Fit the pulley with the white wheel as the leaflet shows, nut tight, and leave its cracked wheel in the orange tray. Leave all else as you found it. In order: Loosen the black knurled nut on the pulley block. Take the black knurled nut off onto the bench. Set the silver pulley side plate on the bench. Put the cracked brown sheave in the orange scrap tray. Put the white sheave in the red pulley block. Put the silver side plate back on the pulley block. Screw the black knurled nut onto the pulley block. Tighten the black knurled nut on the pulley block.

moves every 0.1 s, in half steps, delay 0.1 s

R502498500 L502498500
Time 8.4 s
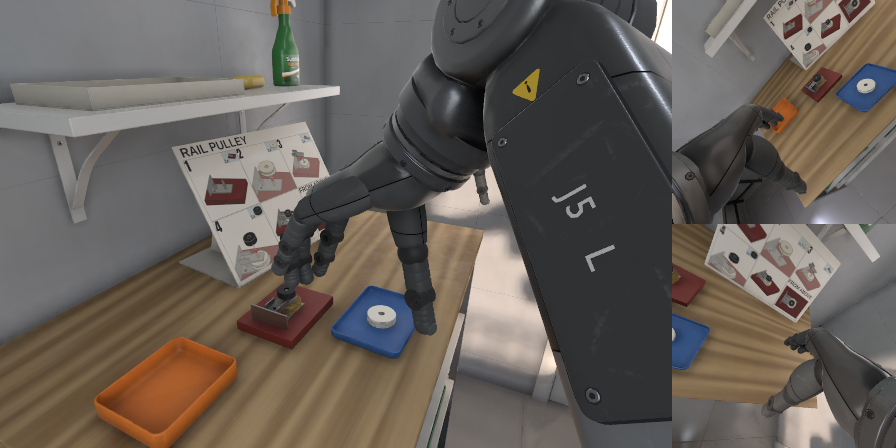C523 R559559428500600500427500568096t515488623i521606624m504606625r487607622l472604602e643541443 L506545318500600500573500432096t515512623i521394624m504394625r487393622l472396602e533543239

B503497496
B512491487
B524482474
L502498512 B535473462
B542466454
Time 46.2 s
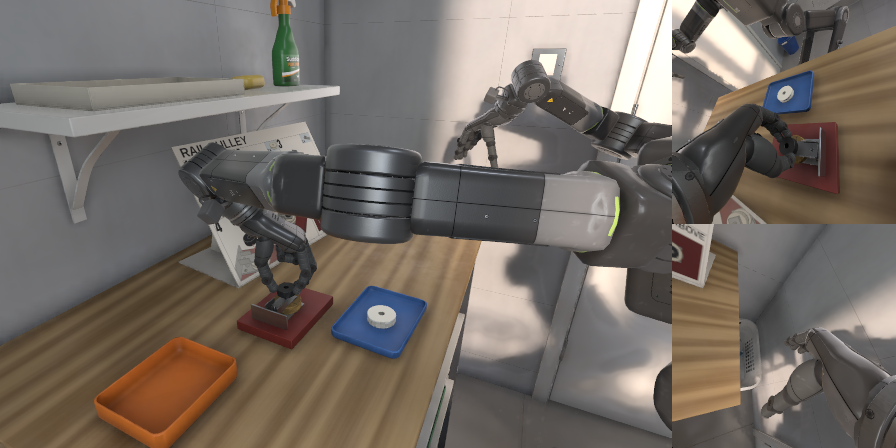C523 R592559495500600500449500586096t515488623i521606624m504606625r487607622l472604602e677541486 L479588389500600500401500483024t515472624i523433625m506433625r490460560l479460554e510530338

L502496500500378502500r500499498l500499498
L502496500500378502500
L502498500502380502500
L502498502502382500500r499499499l500499499
L500498502502386500500
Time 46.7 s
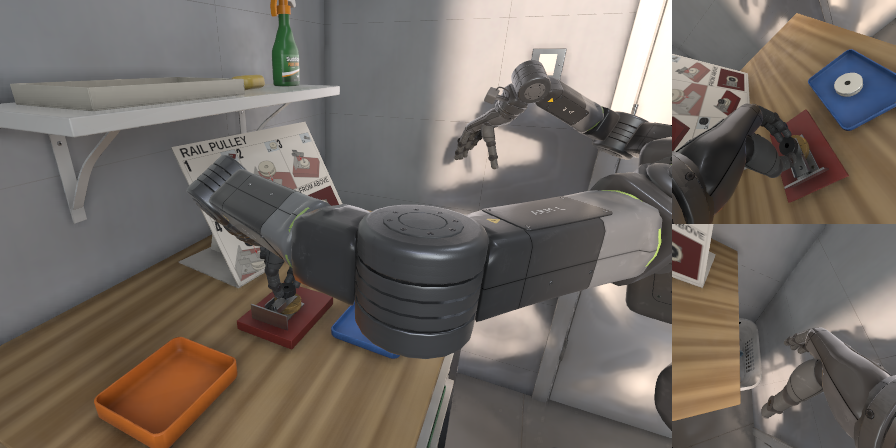C523 R592559495500600500449500586096t515488623i521606624m504606625r487607622l472604602e677541486 L479588389500600499470499404024t515472624i523433625m506433625r491459557l479459552e520541307

L500498502502390500500e539536448
L500498500502394502500r500498499
L500498502500398502500
L500498500500398500500
L500498500500396500500
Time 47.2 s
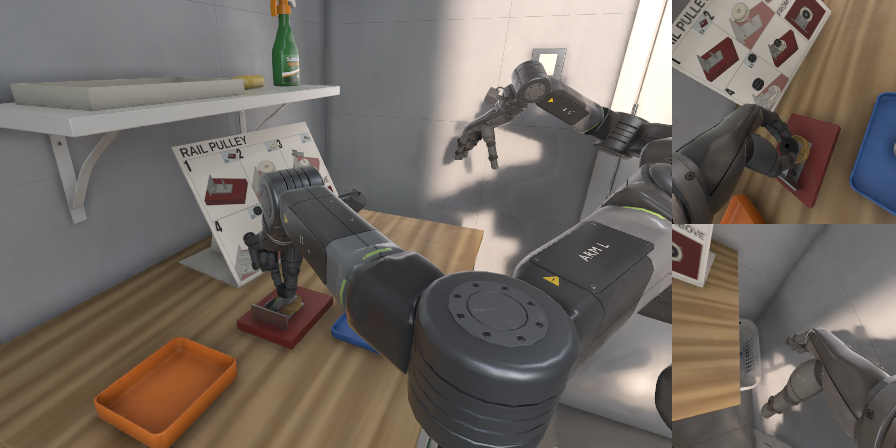C523 R592559495500600500449500586096t515488623i521606624m504606625r487607622l472604602e677541486 L480588389500600500547500412024t516473624i523434625m506434625r490457556l478458551e526546298

L500498500500390500500
L498498500498386500500
L498498500498380500500
L498498498498378500500
L500498498496376501500e449458607
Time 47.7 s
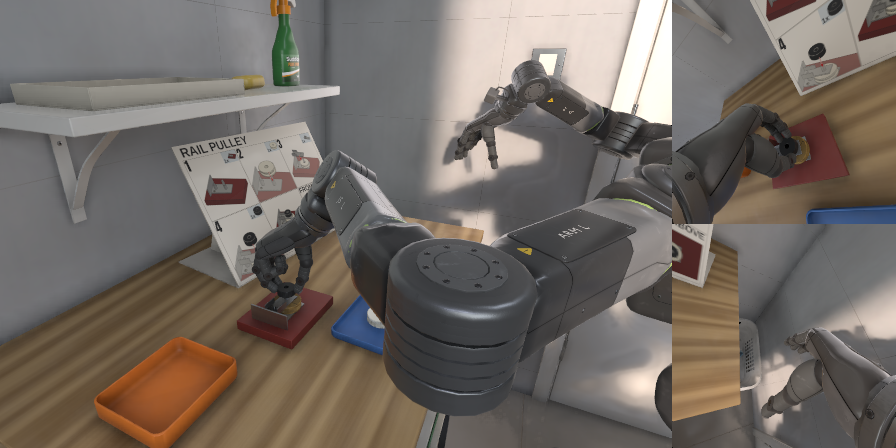C523 R592559495500600500449500586096t515488623i521606624m504606625r487607622l472604602e677541486 L480588389501600501598499482024t515473624i523434625m506434625r490457556l478458551e520541306

Re500496500 L500498498496376501500e456452614
L500498498496376499500
L499496496496376499500e475464605
L501496496496376499500
L501498496496378499500e489470591
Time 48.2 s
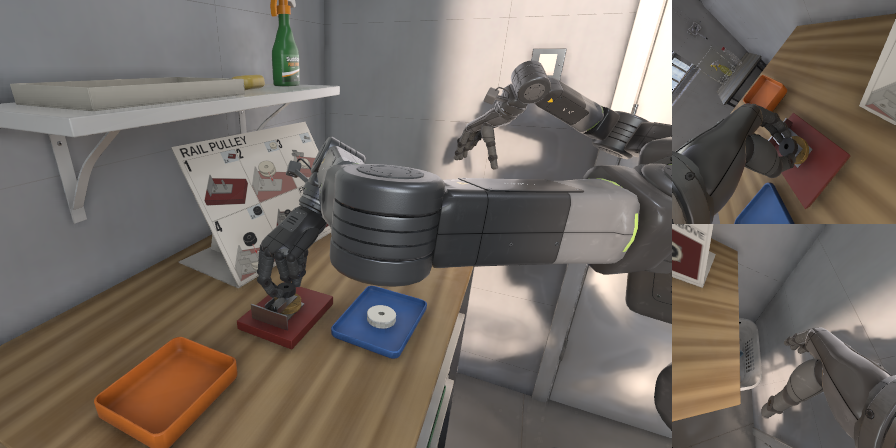C523 R592559495500600500449500586096t515488623i521606624m504606625r487607622l472604602e677541486 L479588390500600502568499573024t514473624i523434625m506434625r490457556l478458551e511532330

L502498498498394498500e495466578
L502496498498416498500
L504496497498448498500e501486532
hold
hold
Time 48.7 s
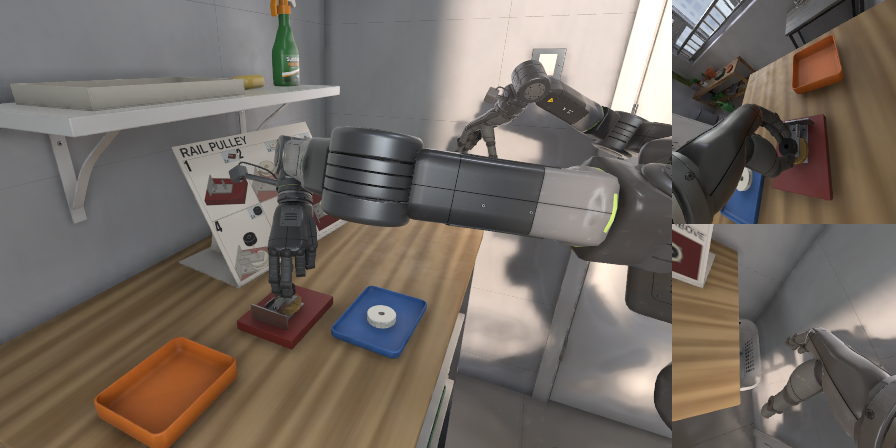C523 R592559495500600500449500586096t515488623i521606624m504606625r487607622l472604602e677541486 L479588389500600501499499600024t513473624i523434625m506433625r490457556l478458551e510527345

hold
Lt503489497i500503499m500504499
L504498497498504500500t501496499i500501500m500502500
L504498497500506500500t499500500i500499500m500499500
L502496498500510500500t499501500m500499500
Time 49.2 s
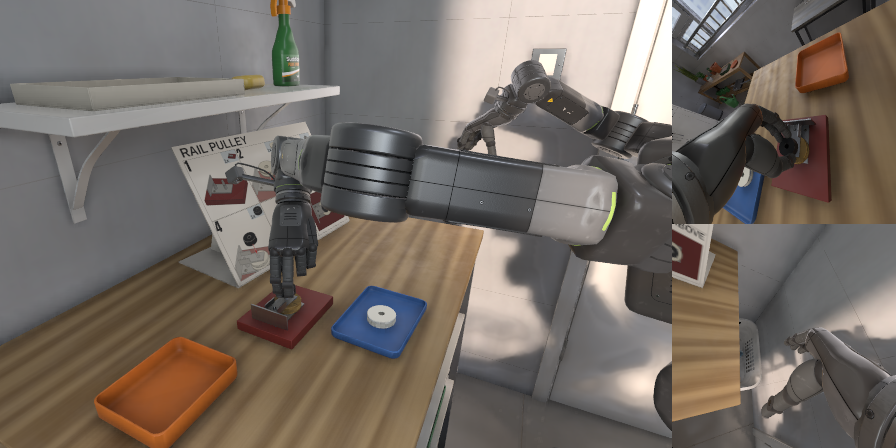C523 R592559495500600500449500586096t515488623i521606624m504606625r487607622l472604602e677541486 L479588389500600500497500600024t514473624i523434625m506433625r490457556l478458551e510526346

L502492498500526500500t500501500i500498500m500498500
L502488500500552500500t500502500i500497500m500497500
L504490499500586500500t500505500i500494500m500494500r500500501l500500501e507498452
L504492499500614500500t500507500i500494500m500494500r500502504l500501504e508504432
L504496499500628500500t501505500r500501503l500501503e513516409
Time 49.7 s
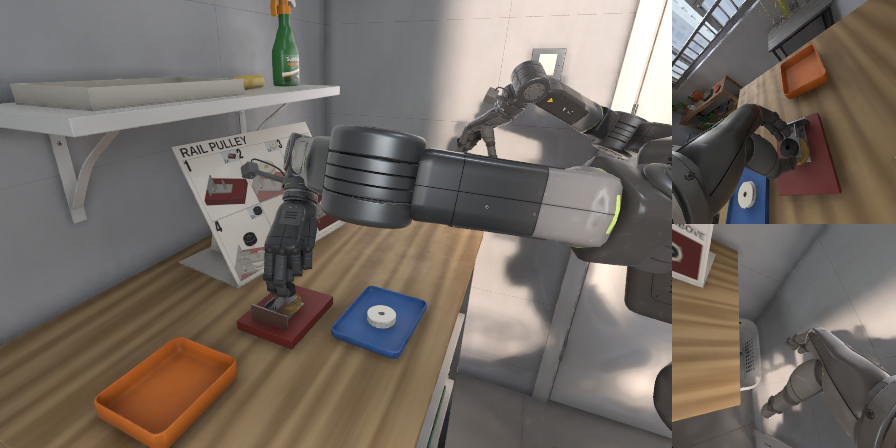C523 R592559495500600500449500586096t515488623i521606624m504606625r487607622l472604602e677541486 L479587389500600500529500596032t514477624i523430625m506429625r490457556l478458551e510526340

L504498499500630500500i500497500r500502506l501502505
L502498500500632500500l500500503
L502498500500632500500r500500504l500500503
L502496500502632502500r500500502l500500502
L504496499502630502500r500500502
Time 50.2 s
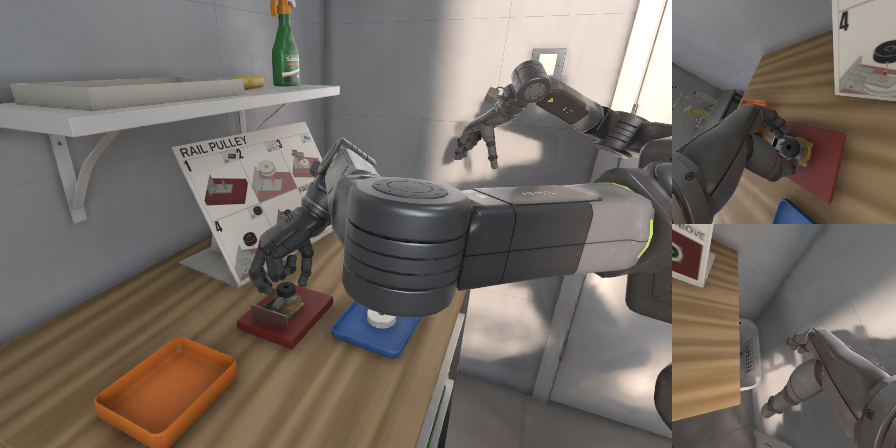C523 R592559495500600500449500586096t515488623i521606624m504606625r487607622l472604602e677541486 L479587389501600499599499510042t515482624i523425625m506425625r490459563l478460557e518539311

L502496498502624502500r500500502
L502496498502616500500r500500502l501500501e538532442
L500496498502606500500
L500496498502604500500
L500496500502602500500l500501501
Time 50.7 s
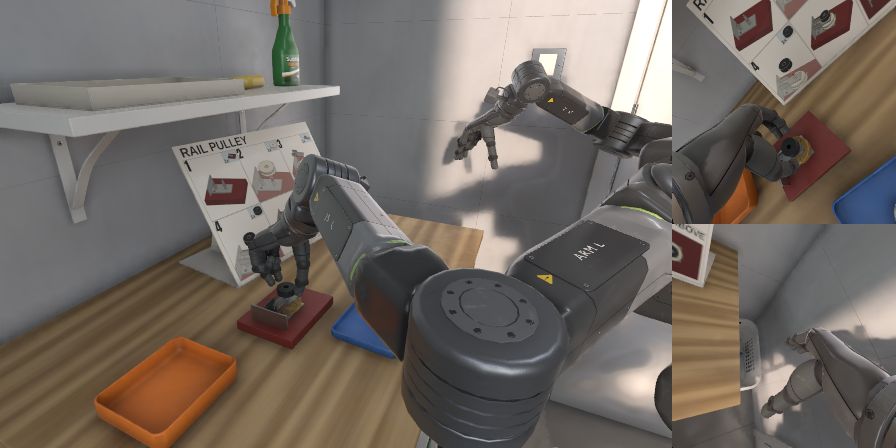C523 R592559495500600500449500586096t515488623i521606624m504606625r487607622l472604602e677541486 L480587389500600499571499429042t515482624i523425625m506425625r490459566l479460559e525546299

L500496500502604498500
L500496500502604500500
L502496500502610500500
L502496500502616500500
L502496500500624500500
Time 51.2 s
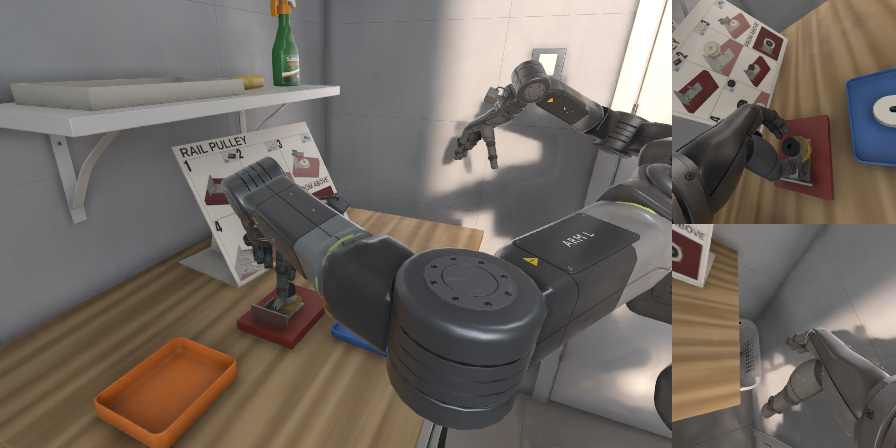C523 R592559495500600500449500586096t515488623i521606624m504606625r487607622l472604602e677541486 L479587389500600499493499400042t515482624i523425625m506425625r490460566l479461560e521543304

L502496500500630500500e448446615
L502496500500634500500
L502496500500632500500
L504498499500632500500e477474629
L504498499498634500500
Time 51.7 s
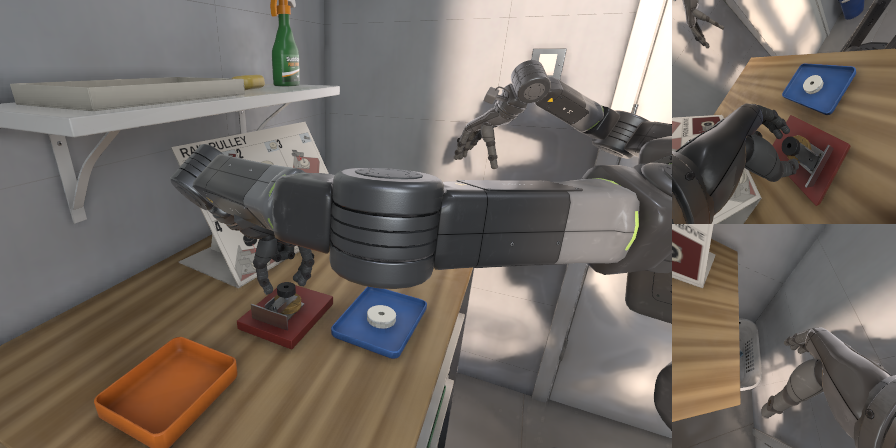C523 R592559495500600500449500586096t515488623i521606624m504606625r487607622l472604602e678541486 L479586389500600501410500456042t515482624i523425625m506425625r490460566l479461560e511532330

L502498500498626500500
L504504499498606500500e500486567
L504506497498576500500
L501504496496540503500
L502500498498516502500
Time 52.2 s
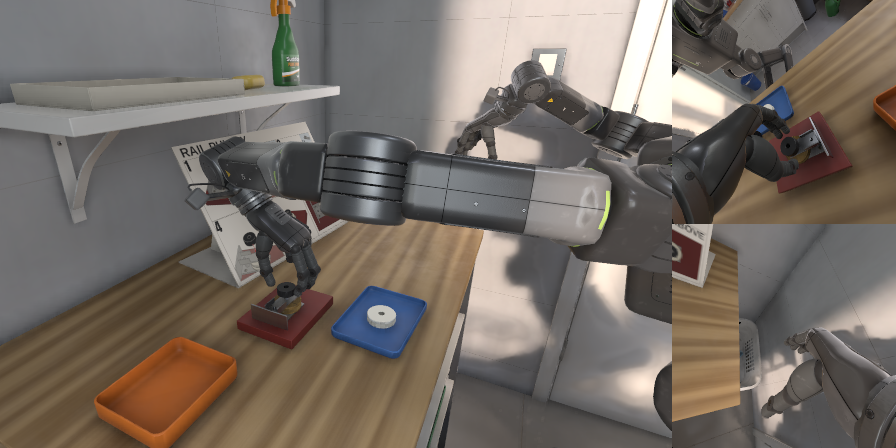C523 R592559495500600500449500586096t515488623i521606624m504606625r487607622l472604602e677541486 L479587389501600501412500548042t515482624i523425625m506425625r490460566l479461560e510528349

hold
L504496499500500500500
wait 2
L502498500
hold
Lt500498500m500501500
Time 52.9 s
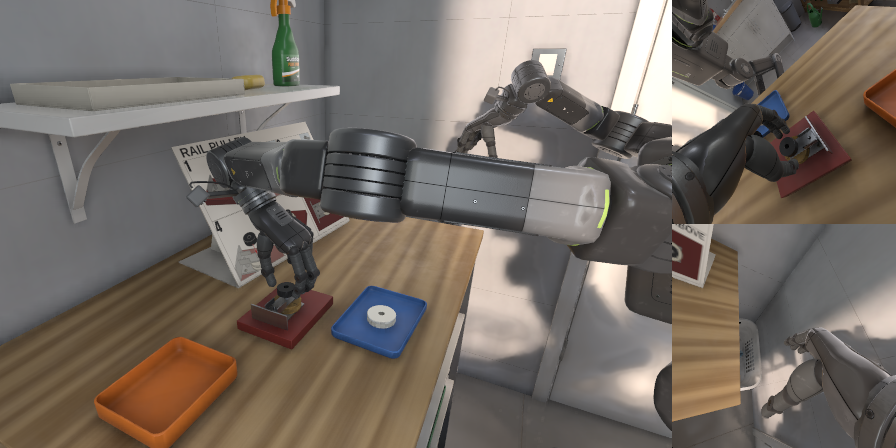C523 R592559495500600500449500586096t515488623i521606624m504606625r487607622l472604602e677541486 L479588389500600500414500551042t515482624i523425625m506425625r490460566l479461560e510528350

L502496500500498500500t500492500i500506500m500507500
L504496499500496500500t500488500i500511500m500511500
L504496499500496500500t500493500m500505500e501496504
L504498499500496500500t500496500i500503500m501500500e501494506
L502498502500494502500t500497499i500499500m500502499
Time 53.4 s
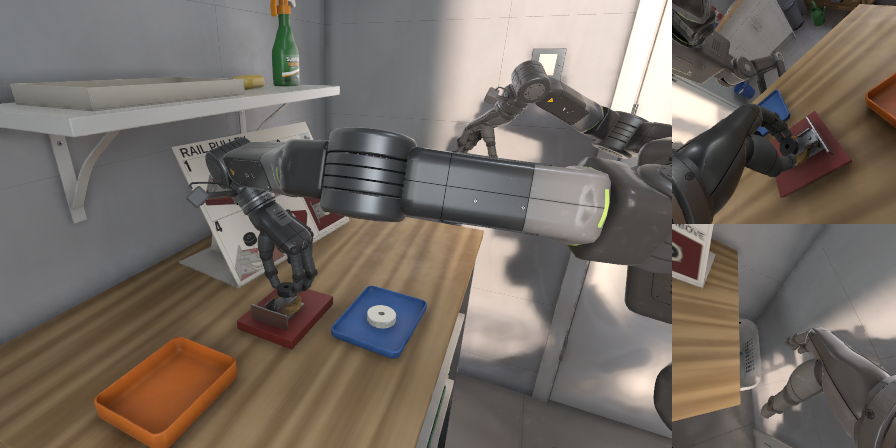C523 R592559495500600500449500586096t515488623i521606624m504606625r487607622l472604602e677541486 L479588389501600500413500549026t515474625i524433625m506432626r490460566l479461560e510528350

L502498502500492502500t501492498i500501500m500505499r500500497l500499498
L502498500500478500500i499503499l501500497
L502496500500458500500t501492498i499505499r500500497l501499497
L502496500500426500500m500505498r500500497l501499497
L502496500500400500500r500500497e502508443
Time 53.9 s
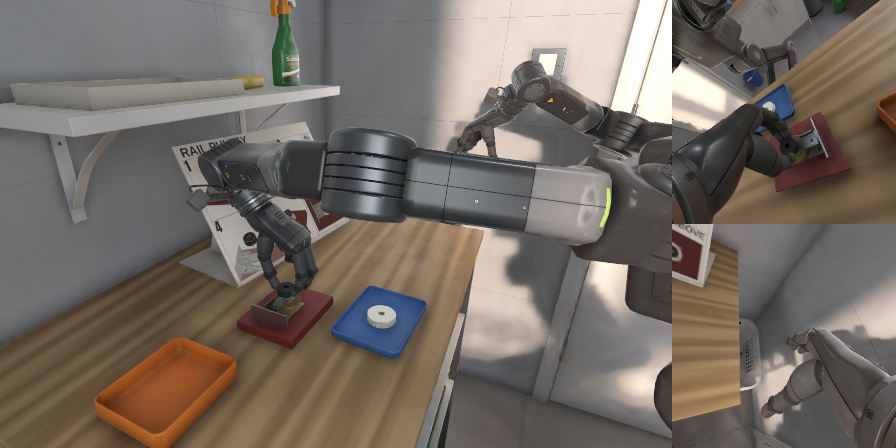C523 R592559495500600500449500586096t515488623i521606624m504606625r487607622l472604602e677541486 L479588389500600500405500531025t515472624i524432625m506432626r490460563l479460557e510528349

L504498497500384500500r500500497l500500498
L504496499500378500500t501492498r500500497l500500498
L504496499502378502500l500500498
L502496500502376502500t501491498r500499497l500499498
L504496497502378500500t502489497i499505499m500504499l500499498
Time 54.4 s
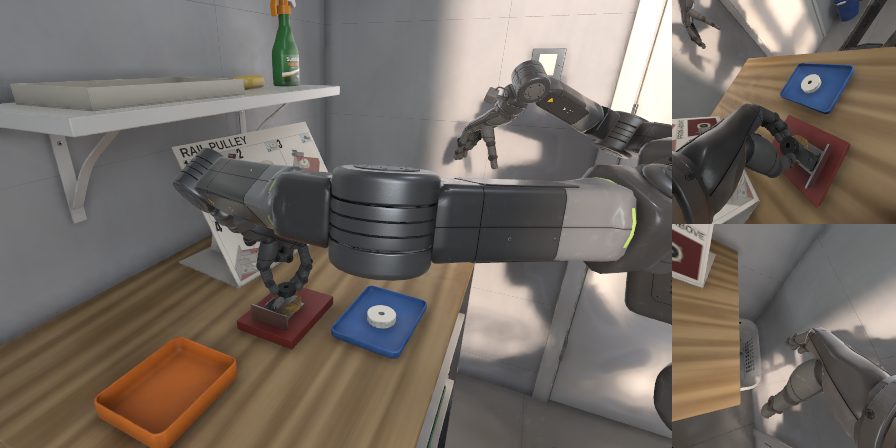C523 R592559495500600500449500586096t515488623i521606624m504606625r487607622l472604602e677541486 L479588389500600500420500441024t514472624i524433625m506434625r490460559l479460553e511532329

L504496499500378500500t502488497i499506499m500505499
L504496499500382500500r499499499l500499499
L504496501500384502500t503487497i499507498m500506498
L504496501502390502500r499499499
L504496501502394502500e532528459
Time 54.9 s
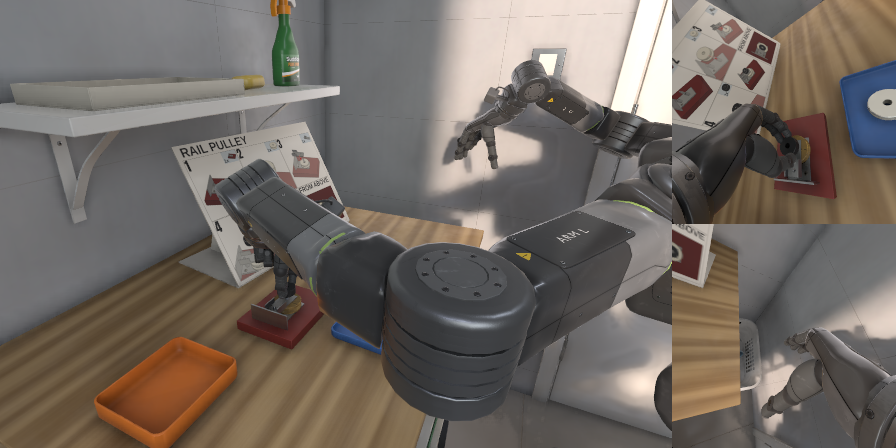C523 R592559495500600500449500586096t515488623i521606624m504606625r487607622l472604602e678541486 L479588389500600499504499400023t514472624i523434625m507435625r490458557l478458551e521543304

L502496502500398502500
L502496502500400500500
L502496502500398500500t504485497m499505499r500499499
L502498502498394500500
L502498502498388502500
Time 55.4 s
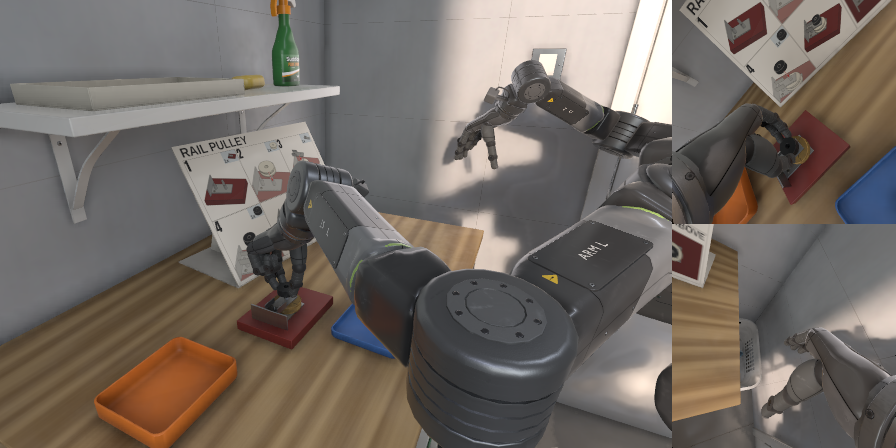C523 R592559495500600500449500586096t515488623i521606624m504606625r487607622l472604602e677541486 L479588389501600501577500437023t513473624i523434625m506435625r490457556l478458551e525546299

L502498502498382502500
L500498502498380502500
L500498502496378501500t505486496
L500498502496376501500e452450614
L500498502496376501500
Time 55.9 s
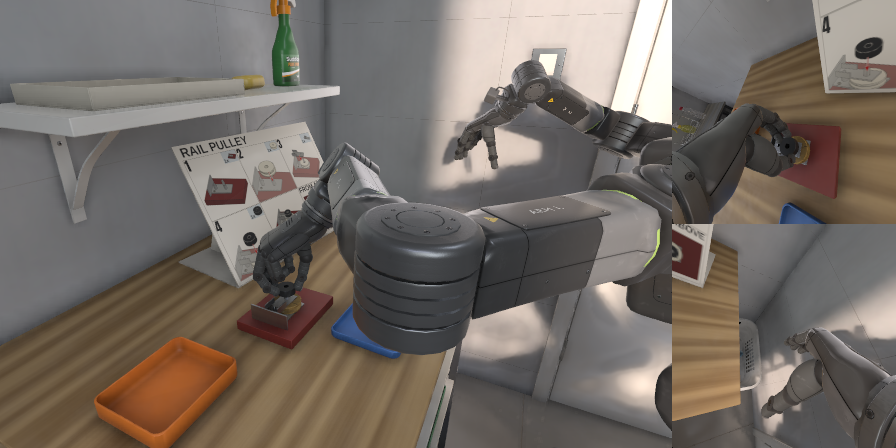C523 R592559495500600500449500586096t515488623i521606624m504606625r487607622l472604602e677541486 L480588389501600501596499528023t514472624i523433625m506435625r490457556l478458551e516538314

L500496500496378501500e472456611
L500498500496378501500
L500496500496378501500e488472595
L500496500498392500500e494472580
L500496500498410500500e499472561
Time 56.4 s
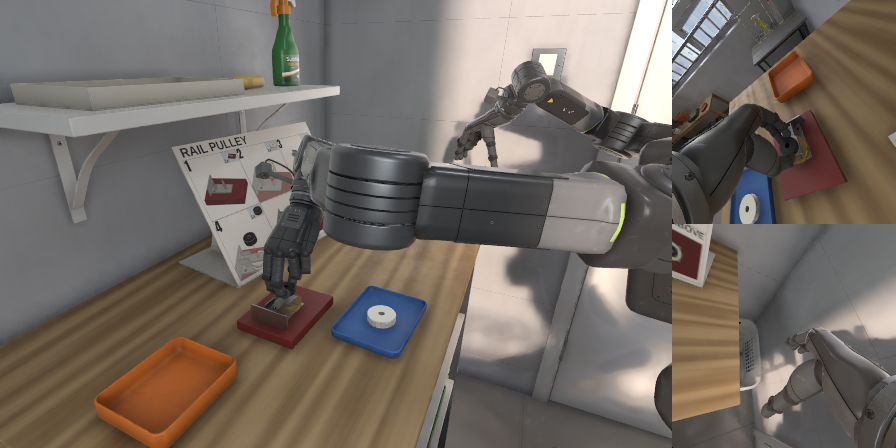C523 R592559495500600500449500586096t515488623i521606624m504606625r487607622l472604602e677541486 L480588389500600501529499596023t514472624i523433625m505435625r490457556l478458551e510530338

L500496500498444500500
hold
hold
L502496498500498500500
hold
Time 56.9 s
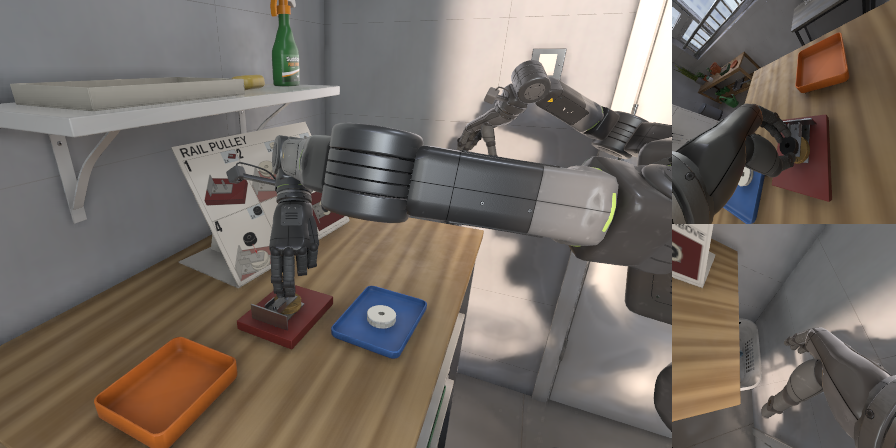C523 R592559495500600500449500586096t515488623i521606624m504606625r487607622l472604602e677541487 L479588390500600500496500600023t515472624i523433625m505434625r490457556l478458551e510526346

hold
L500492500e501488508
L500490500
L500488498498502500500
hold
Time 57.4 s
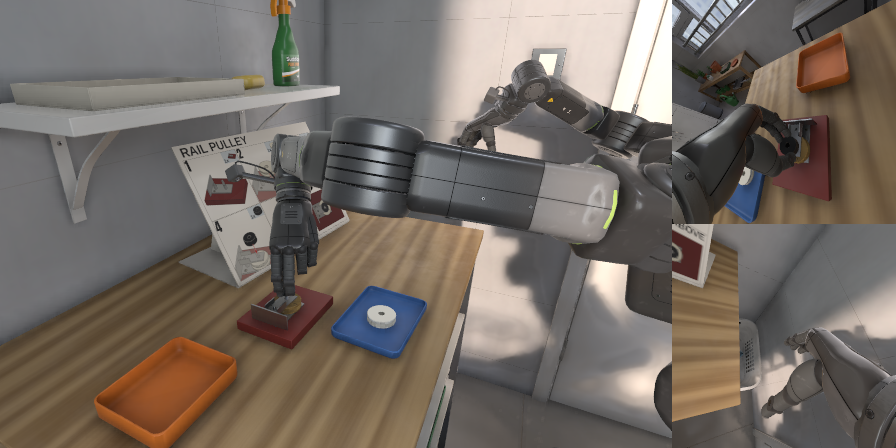C523 R592559495500600500449500586096t515488623i521606624m504606625r487607622l472604602e677541486 L479587390500600501495499600023t515472624i523432625m505435625r490457556l478458551e510525346

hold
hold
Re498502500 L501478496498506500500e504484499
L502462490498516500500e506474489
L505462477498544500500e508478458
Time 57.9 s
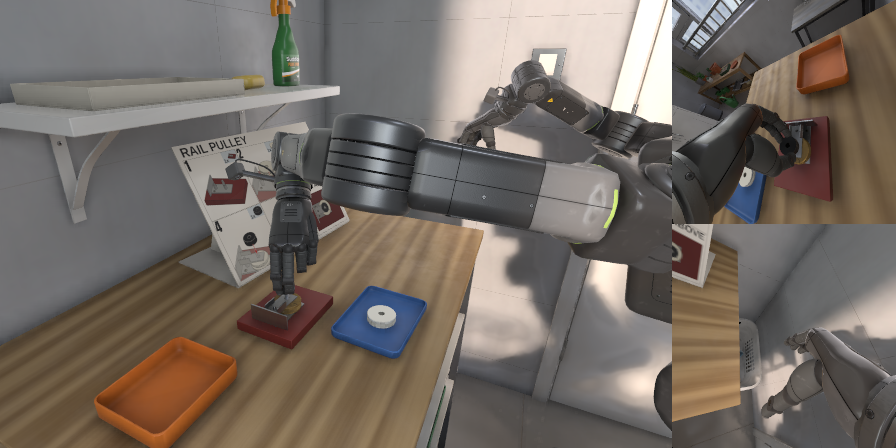C523 R592559495500600500449500586096t515488623i521606624m504606625r487607622l472604602e677541486 L479585389500600501498499600023t516472624i523432625m505435625r490457556l478458551e510524345

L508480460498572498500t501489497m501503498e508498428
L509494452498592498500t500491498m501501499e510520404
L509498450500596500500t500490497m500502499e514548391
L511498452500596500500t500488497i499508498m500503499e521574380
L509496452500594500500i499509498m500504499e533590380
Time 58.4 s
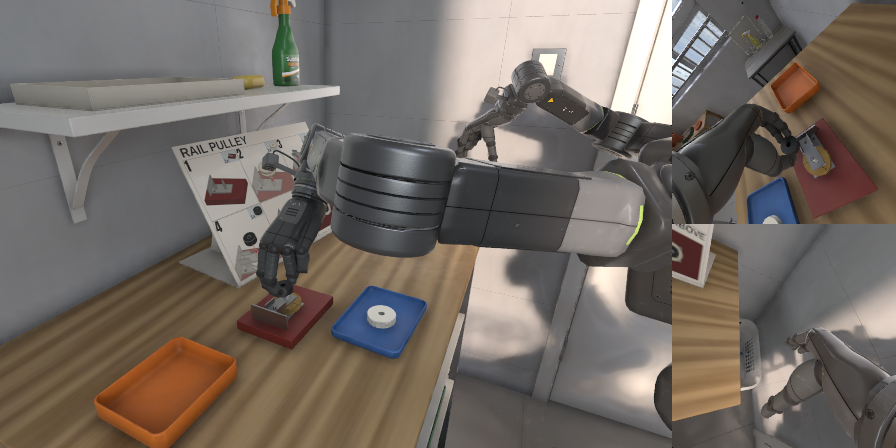C523 R592559495500600500449500586096t515488623i521606624m504606625r487607622l472604602e677541486 L480582380501600500557499582023t516471624i523432625m506435625r490457556l478458551e513526327

L509496450500596502500e547600382
L509498450500596502500e562600386
L511496448498596502500
L509498448498596500500
L509498450500596500500
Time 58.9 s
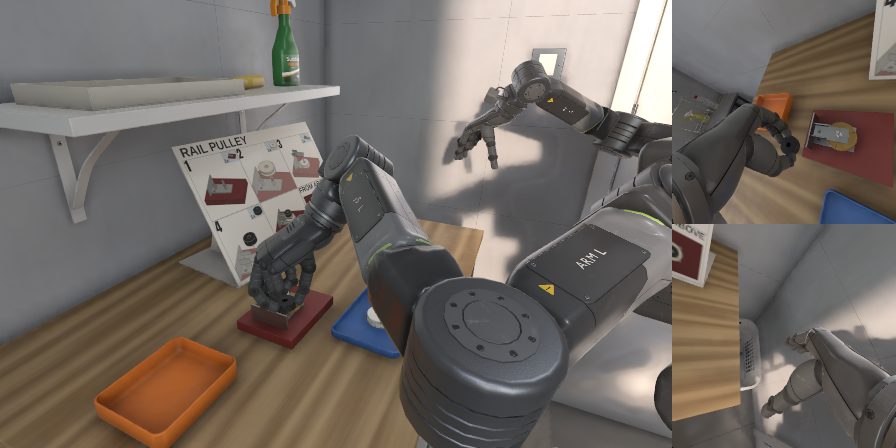C523 R592559495500600500449500586096t515488623i521606624m504606625r487607622l472604602e677541486 L482582368500600500599500517022t515471624i524433625m506435625r490457556l478458551e525548300

L509504450500594500500e589578434
L508530458500578502500
L506558471500558502500
L504574485500532500500e545528477
L503568493e530524487
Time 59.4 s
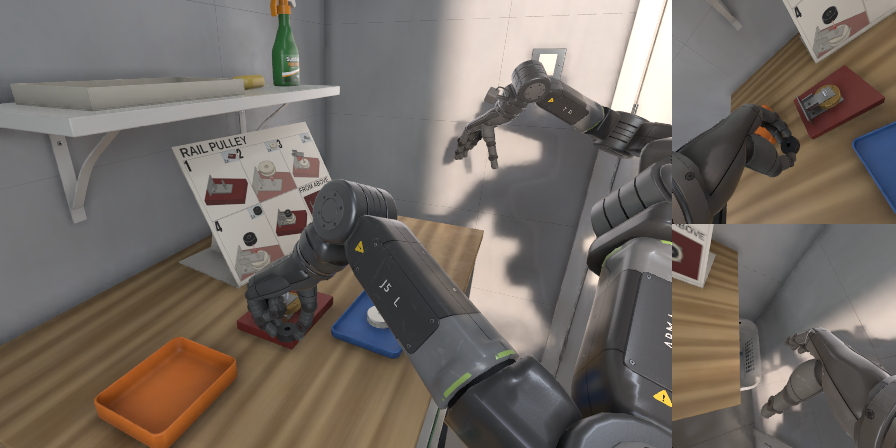C523 R592559495500600500449500586096t515488623i521606624m504606625r487607622l472604602e677541486 L483589359500600500590500456022t515472624i524433625m506435625r490457556l478458551e544564285

L502552500t501490497i499507498m500502499e517514493
L504536499t501492498i499506498m500501500e513510494
Le506502497
L504506499
L502498500m500502499
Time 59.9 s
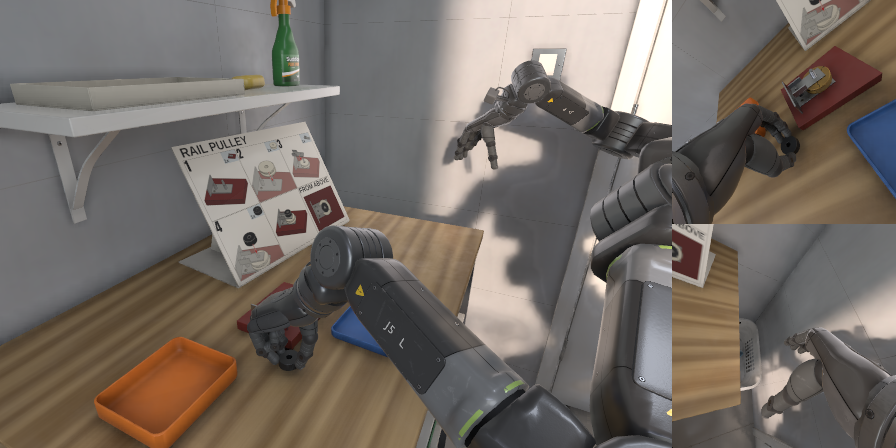C523 R592559495500600500449500586096t515488623i521606624m504606625r487607622l472604602e677541486 L483599358500600500589500454023t515472624i524432625m506435625r490457556l478458551e548567283

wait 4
L500498500
hold
hold
hold
Lt500496499i499503499m500501500
Lt500499500i500500501m500500501
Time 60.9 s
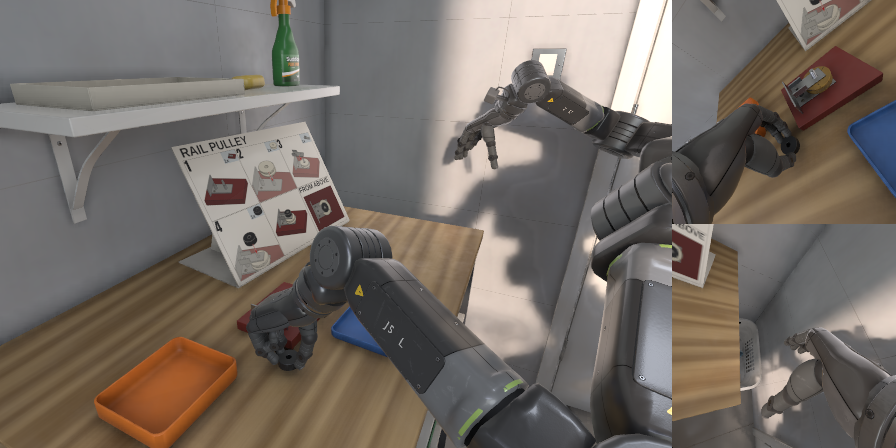C523 R592559495500600500449500586096t515488623i521606624m504606625r487607622l472604602e677541486 L483599358500600500589500454023t515472624i524433625m506435625r490457556l478458551e548567283

Lt500501500i500499500m500499500
Lt500501500i500498500m500498500
Lt500502500i500498500m500497500
Lt500503500i500497500m500497500
Lt500506500i500495500m500494500r500501504l501502502
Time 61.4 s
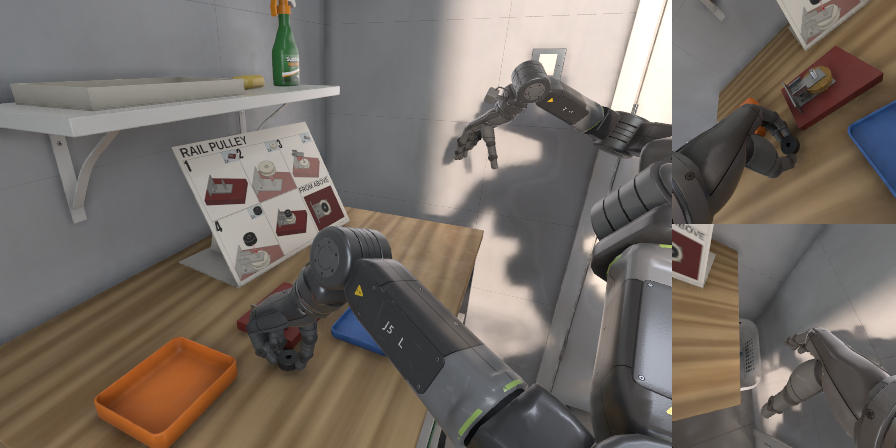C523 R592559495500600500449500586096t515488623i521606624m504606625r487607622l472604602e677541486 L483599358500600500589500454028t515474624i524430625m506432625r490457556l478458551e548567283

Li500497500l500501502
Lm500496500r500502507l501502506
Ll500500504
Lt500501500r500499503l500501502
Lr500500502l500500502
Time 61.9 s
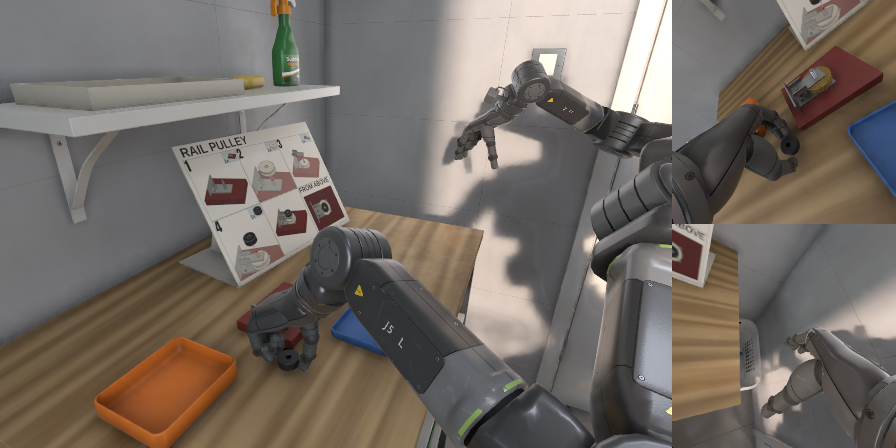C523 R592559495500600500449500586096t515488623i521606624m504606625r487607622l472604602e677541486 L483599358500600500589500454038t515480624i524426625m506426625r490459563l478460557e548567283

Lr500500502
Lr500501503
Ll501500501
L502494500i500499500m500499500
L502474500l500500501
L502452500l500501501
L499432508e475488512
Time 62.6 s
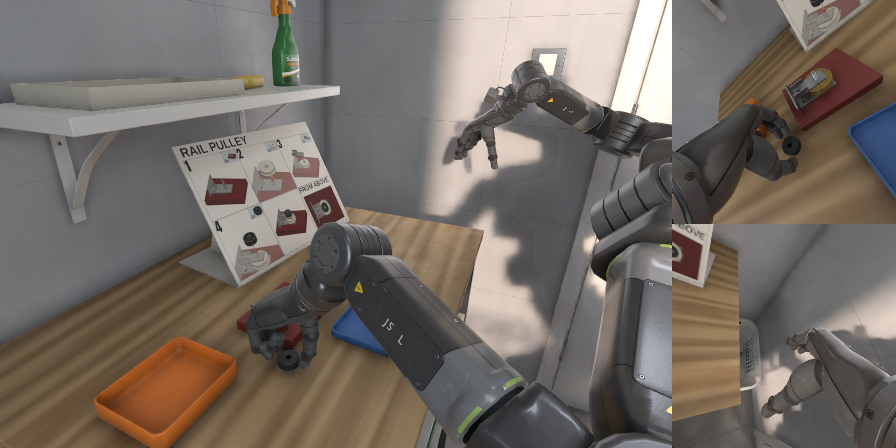C523 R592559495500600500449500586096t515488623i521606624m504606625r487607622l472604602e677541486 L483597358500600500589500454039t515480624i524426625m506426625r490459566l479460559e548567283

L497426521
L487432546
L480446568
L473468589
L474488595e428444559
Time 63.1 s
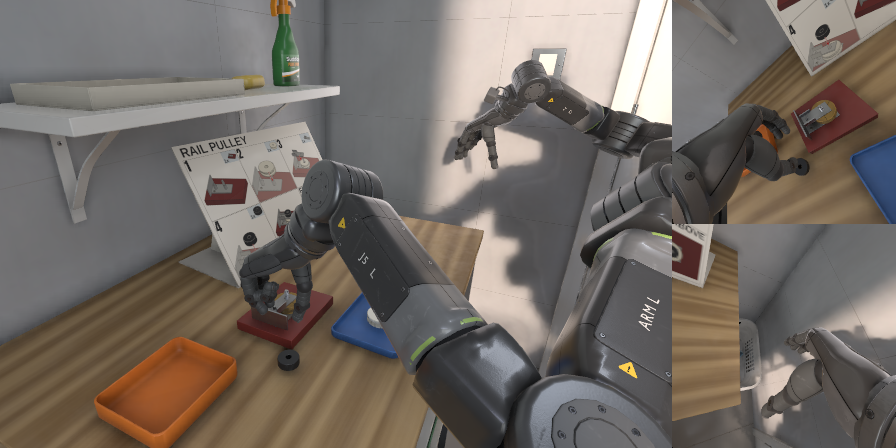C523 R592559495500600500449500586096t515488623i521606624m504606625r487607622l472604602e677541486 L480582368500600500589500454039t515480624i524425625m506425625r490460566l478461560e538560289

L477506580
L484512555
L494512525
hold
hold
